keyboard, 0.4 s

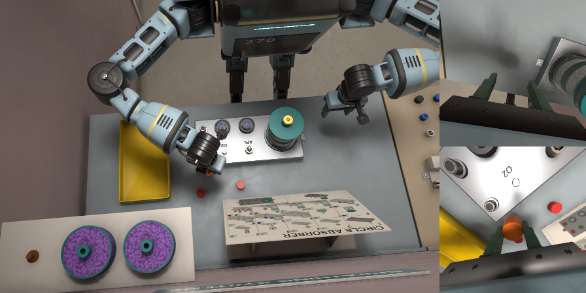R -63 1046 263, 0 100 0, 93 0 -38, 39. L 354 1002 435, 0 100 0, -99 0 -12, 65. Base. Camera 1133, -2 95 31, 100 2 0

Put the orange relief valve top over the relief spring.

R> d47 r18 w26 q31 x7
